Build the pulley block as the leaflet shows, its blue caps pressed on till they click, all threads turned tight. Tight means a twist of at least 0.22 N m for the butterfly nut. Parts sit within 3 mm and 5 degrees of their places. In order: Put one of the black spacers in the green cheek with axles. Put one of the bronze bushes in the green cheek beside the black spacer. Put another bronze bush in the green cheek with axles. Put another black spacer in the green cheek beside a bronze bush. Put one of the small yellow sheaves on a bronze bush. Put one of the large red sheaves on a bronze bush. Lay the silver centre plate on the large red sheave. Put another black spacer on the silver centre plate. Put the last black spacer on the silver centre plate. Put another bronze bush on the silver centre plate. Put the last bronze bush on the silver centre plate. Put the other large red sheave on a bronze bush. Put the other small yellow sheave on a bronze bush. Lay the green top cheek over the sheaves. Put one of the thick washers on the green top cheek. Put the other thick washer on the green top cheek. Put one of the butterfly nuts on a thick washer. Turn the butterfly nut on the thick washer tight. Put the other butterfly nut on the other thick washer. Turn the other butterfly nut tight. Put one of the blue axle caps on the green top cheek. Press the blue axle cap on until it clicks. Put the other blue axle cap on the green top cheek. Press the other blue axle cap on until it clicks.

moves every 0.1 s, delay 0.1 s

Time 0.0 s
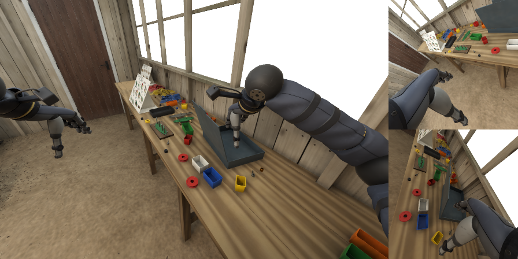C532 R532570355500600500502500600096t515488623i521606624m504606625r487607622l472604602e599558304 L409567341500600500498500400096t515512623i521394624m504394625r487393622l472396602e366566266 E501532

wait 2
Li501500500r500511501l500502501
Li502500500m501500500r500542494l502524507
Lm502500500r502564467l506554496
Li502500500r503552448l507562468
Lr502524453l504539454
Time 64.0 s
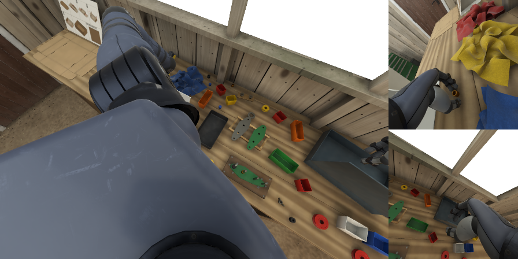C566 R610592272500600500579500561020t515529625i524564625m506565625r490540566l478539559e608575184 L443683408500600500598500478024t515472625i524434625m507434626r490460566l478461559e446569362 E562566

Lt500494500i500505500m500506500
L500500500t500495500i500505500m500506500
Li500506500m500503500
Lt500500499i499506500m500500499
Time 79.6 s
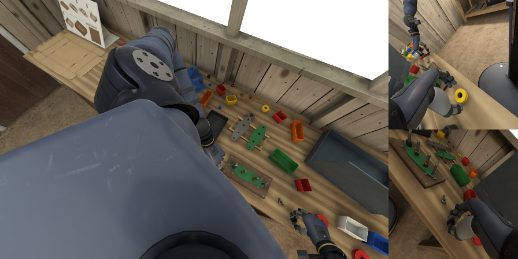C566 R605679225500600500522500598012t515535624i524561625m506562625r491540562l479540555e582589137 L518675286500600500439500579050t515486625i524421625m506421626r490460566l479460559e473583364 E562566

R496465505500501500500t501514496r499500497l500500498
R493463509500504500500
R487466517500507500500r500501497l500501498
R479471527500511500500
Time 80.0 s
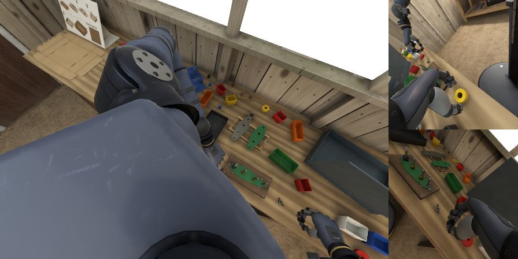C566 R603663228500600500526500597012t515535624i524561625m506562625r490540559l479540553e581583133 L518675286500600500439500579050t515486625i524421625m506421626r490460566l479460559e473583364 E562566

R474475534500514500500
R472477538500515500500r499501499l500501499
R472478539500516500500
R472478538500516500500e498538539
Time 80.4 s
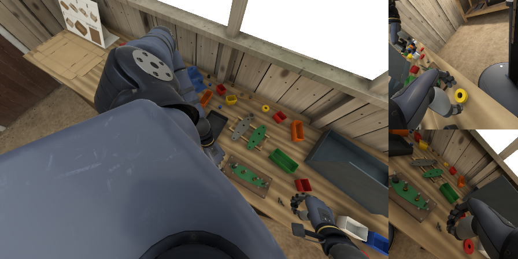C566 R590651245500600500548500588012t515535624i524561625m506562625r490541557l478542551e579597142 L518675286500600500439500579050t515486625i524421625m506421626r490460566l479460559e473583364 E562566

R472483536500515500500r500502499
R473490535499515500500
R478502528499512500500
R486518517500507500500
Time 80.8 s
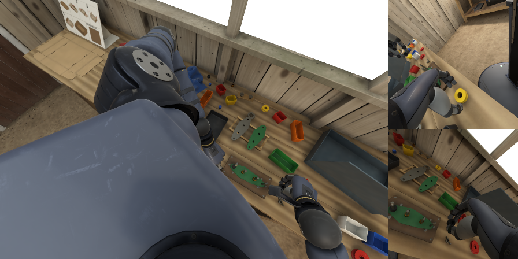C566 R580647258500600500564500577012t515535624i524561625m506562625r490543556l478542551e577610157 L518675286500600500439500579050t515486625i524421625m506421626r490460566l479460559e473583364 E562566

R493527508500503500500
R498526502
R500518499
R500508499
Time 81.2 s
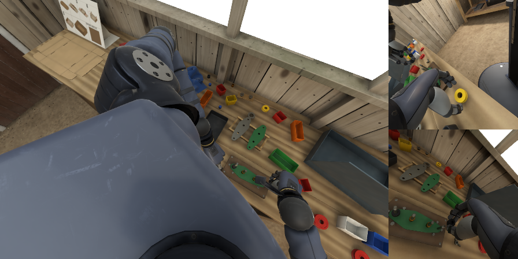C566 R577657261500600500567500574012t515535624i524561625m506562625r490543556l478542551e572616163 L518675286500600500439500579050t515486625i524421625m506421626r490460566l479460559e473583364 E562566

hold
hold
R500500500
hold
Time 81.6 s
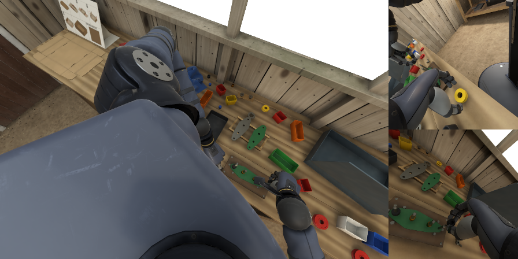C566 R577658261500600500567500574012t515535624i524561625m506562625r490543556l478542551e571617162 L518675286500600500439500579050t515486625i524421625m506421626r490460566l479460559e473583364 E562566

hold
R500508499 L500508500
R500515499e499500498 L499516500500501500500
R500516499 L499519500
R501512499 L500517500
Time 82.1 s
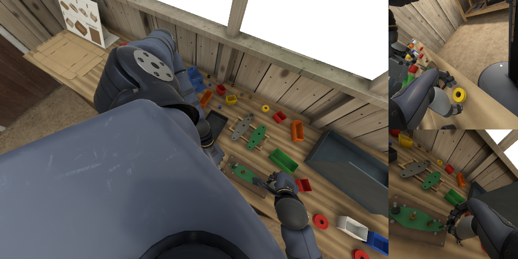C566 R577661261500600500567500574012t515535624i524561625m506562625r490543556l478542551e571617162 L518679286500600500439500579050t515486625i524421625m506421626r490460566l479460559e473584363 E562566

R500513499 L500510500
R500516500
R499520501 L500500500
R499524500
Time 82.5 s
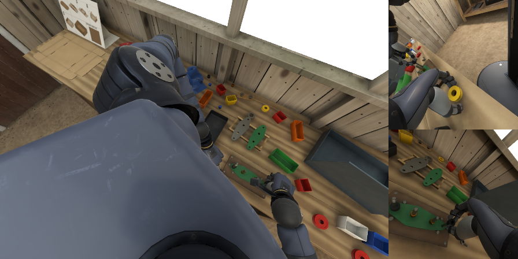C566 R578667261500600500567500574012t515535624i524561625m506562625r490543556l478542551e569617162 L518683286500600500439500580050t515486625i524421625m506421626r490460566l479460559e474587362 E562566

R500524500
R500521500
R500512500
hold
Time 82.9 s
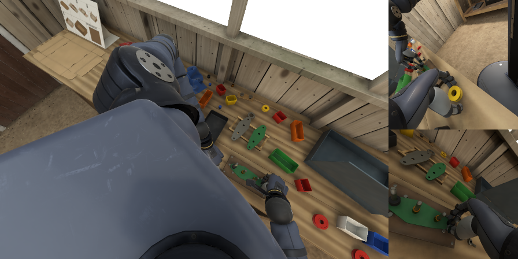C566 R577677261500600500567500574012t515535624i524561625m506561625r490543556l478542551e566619162 L518683286500600500439500580050t515486625i524421625m506421626r490460566l479460559e474587362 E562566

R500500500
hold
hold
Rt500507498i499496499m500496499 Lt500495500i500505500m500506500
Rt499500500i500499500m500499500
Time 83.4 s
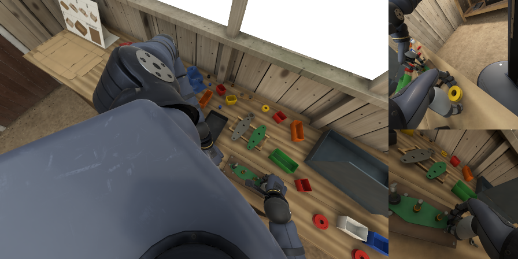C566 R577678261500600500567500574012t515534625i524561625m506561625r490543556l478542551e566619162 L518683286500600500439500580050t515486625i524421625m506421626r490460566l479460559e474587362 E562566

Rt500499500i500502500m500502500 Lt500495500i500505500m500506500
Rt500498500i500503500m500503500 Lt500495500i500505500m500506500
Rt500497500i500504500m500504500 Lt500495500i500505500m500506500
Rt500491500i500508500m500508500r500499502l500499501 Lt500495500i500505500m500506500
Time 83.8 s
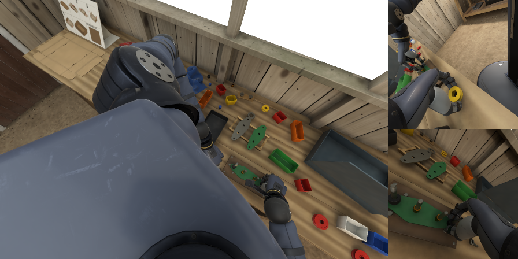C566 R577678261500600500567500574016t515532625i524563625m506564625r490543556l478542551e566619162 L518683286500600500439500580037t515480625i524428625m506428626r490460566l479460559e474587362 E562566

Rt500484500i500515500m500515500r500500504l500500503 Lt500500499i500505500m500501499
Rt500478500i500522500m500521500r500499503l501498505 Lt500497499i500501500m500502499
Rt500482500r500498506l500499503 Lt501491498i499502499m500505498r500500499l500500499
Rr500498505l501497504 Lt501485497i499504499m500507498r500500497l500500497
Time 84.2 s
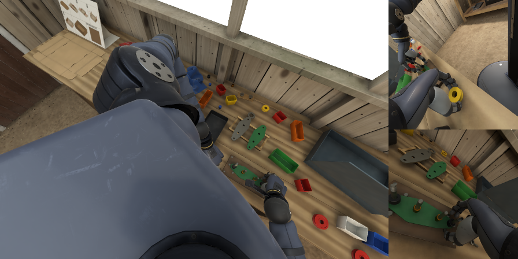C566 R577678261500600500567500574053t515514625i524582626m506582626r490542560l478540555e566619162 L518683286500600500439500580035t515480624i524431626m506430626r490460566l479460559e474587362 E562566

Rt500495499r500500503 Lt501487498
Rr500500502l501499503 Lr500500497
R500495500r500500502 L500494500r500500497l501499498
R500485500e506496499 L500483500l501499498
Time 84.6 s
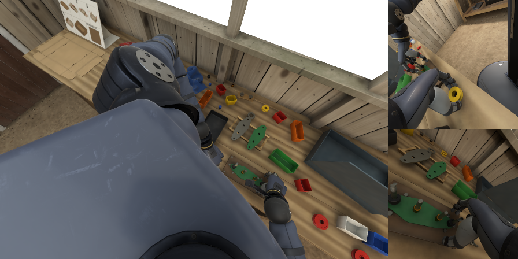C566 R577678261500600500567500574066t515506624i524587625m506587625r490541564l479538558e566619162 L518683286500600500439500580033t515478624i524430625m507430626r490460563l479460557e474587362 E562566

R500476500l500501501e509495499 L503474503500499500500r500500497l501499498
R500471499e509495499 L508468508500498501500r500500497l500500498
R502468499500501500500e509495499 L516467517500497500500t500487498i499505499l500500498
R504467498 L523468524500495500500t501486497i499506498m499508497r500499497l500500498
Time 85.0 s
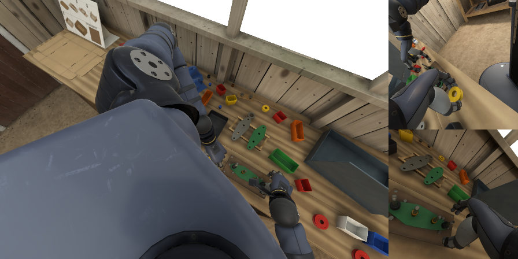C566 R578667261500600500567500574066t515506624i524587625m506587625r490541566l479539559e569617162 L521671288500600500438500578033t515478624i524430625m507430626r490460559l479459554e473580365 E562566

R512470494500504500500 L527470529500494500500t501484496i499507498m499509497l500499498
R524476487500508500500 L530470531500493500500
R534484481500511500500 L533468529500492500500t501484497r499499499
R541492477499513500500 L533464524500491501500
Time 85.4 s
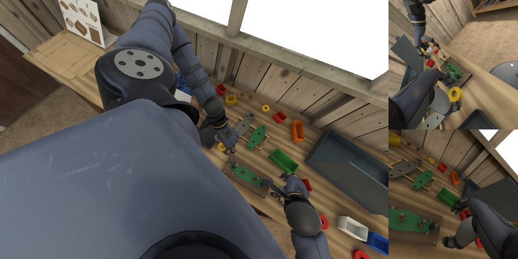C566 R585655257500600500573500568066t515506624i524587625m506587625r490541566l479539560e573614159 L533658301500600500431500572033t515478624i523431625m506430625r490459557l479459552e474567369 E562566

R544498475500514500500 L532460517500490501500
R546501474500514500500e507485484 L531456511500488500500r500499499l500500499
R544504473500514500500e506486485 L530454506501488500500
R542508472500513500500e503488486 L529453502501488500500
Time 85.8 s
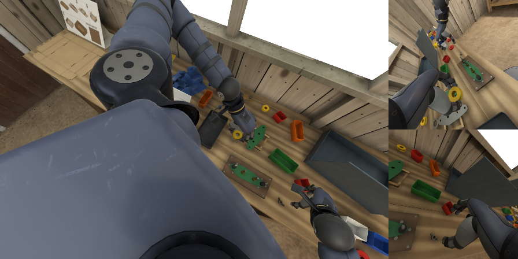C566 R606655245500600500587500549066t515506624i524587625m506587625r490541566l479539560e576607151 L548638308500600500419500558033t515478625i523431625m506430625r490458556l478458551e476554371 E562566

R540513470500514500500e500491487 L528453497500487500500
R541514469500515500500 L527453493500485500500
R539515470500516499500 L526458489500484500500
R535516473500515499500 L524466486500483500500
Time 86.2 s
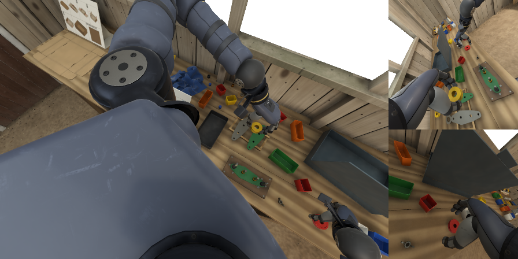C566 R622660233499600500595500532066t515506624i524587625m506587625r490541566l479539560e576604147 L558621306500600500409500542033t515478625i523431625m506430625r490458556l478458551e480550371 E562566

R530519477500513500500 L521478483500481500500t500484497r500499500
R524524482500510500500 L517490480500481500500
R515526489500507499500 L513501478500481500500
R507524494 L510510477500481500500
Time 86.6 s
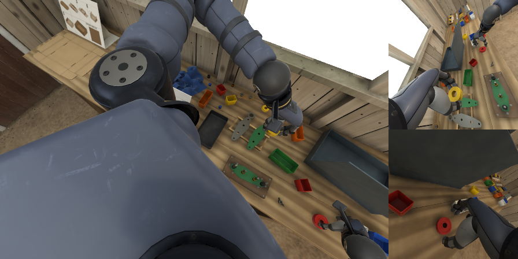C566 R633669224499600500599500515066t515506624i524587625m506587625r490541566l479539560e575605147 L567613298499600500401499516033t514478625i523431625m506430625r490457556l478458551e495549369 E562566

R502517498499501500500 L506517476500481500500
R500508500 L504524475500481500500
R500502500 L502529474500480499500e545530473
L501533474501480499500
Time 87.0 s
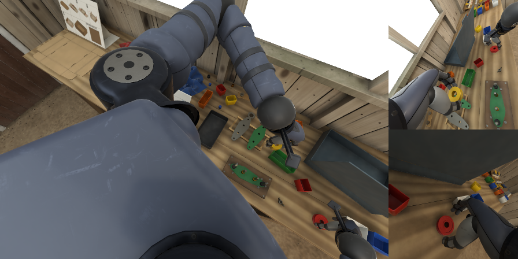C566 R635675224500600500599500513066t515506624i524587625m506587625r490541566l479539560e574608150 L569621288499600500401499488033t514478625i523431625m506430625r490457556l478458551e514557362 E562566

L500535473501481500500
L500536473500481500500
L499537473500481500500e525540461
L499538474500482500500e519538461
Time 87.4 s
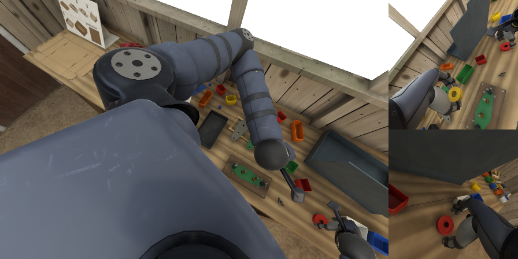C566 R634676223500600500599500513066t515506624i524587625m506587625r490541566l479539560e574608150 L569637276500600500408500460033t514478625i523431625m506430625r490457556l478458551e529574347 E562566

L499538478500485500500e511535465
L499537483500488500500e504531471
L499534489500492500500e500524479
L500529494500496500500e498516487
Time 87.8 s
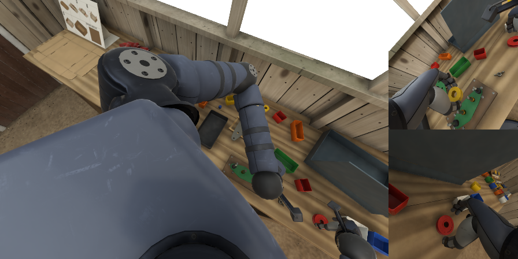C566 R634675223500600500599500513066t515506624i524587625m506587625r490541566l479539560e574608150 L569653268500600500419500441033t514478625i523431625m506430625r490457556l478458551e535589332 E562566

L499520498500498500500
L500508500
L500501500
hold
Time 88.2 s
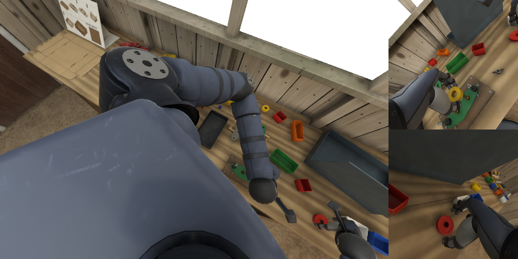C566 R635675223500600500599500513066t515506624i524587625m506587625r490541566l479539560e574608150 L569660266500600500421500439033t514478625i523431625m506430625r490457556l478458551e534594328 E562566

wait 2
L501507499
L502514498499500501500
L501517498t500484496m500508498
L501517500500500501500
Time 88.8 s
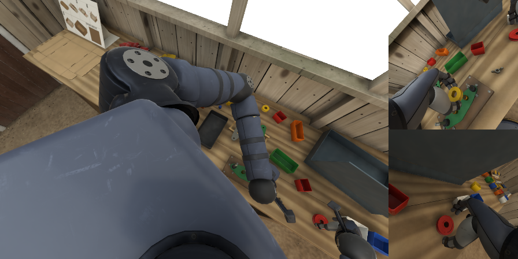C566 R635675223500600500599500513066t515506624i524587625m506587625r490541566l479539560e574608150 L570663266499600500421499439033t514478625i523431625m506430625r490457556l478458551e534595328 E562566

L500516500
L500514500e499503497
L500508500e501501498
L500502500
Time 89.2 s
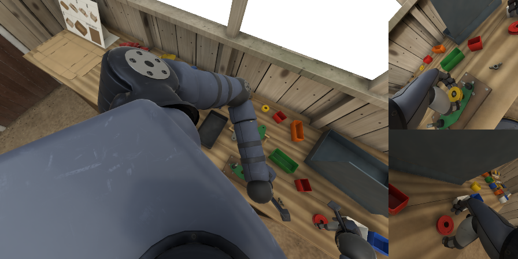C566 R635675223500600500599500513066t515506624i524587625m506587625r490541566l479539560e574608150 L570671266498600500421498439033t513478624i524431625m506430626r490457556l478458551e533598326 E562566

hold
Lt502485497
hold
hold
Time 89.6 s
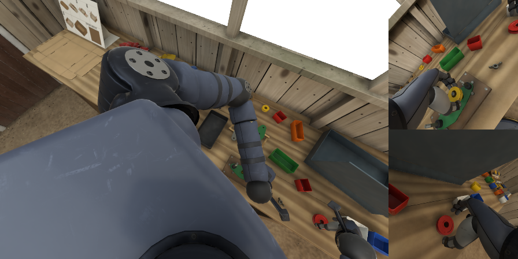C566 R635675223500600500599500513066t515506624i524587625m506587625r490541566l479539560e574608150 L570670266498600500421498439033t513478624i524431625m506430626r490457556l478458551e533598326 E562566

R500508500e500500502 L500503500
R500516500e499503504 L499506500
R500518501e497506506 L499508500
R500516501e497506505 L500507500
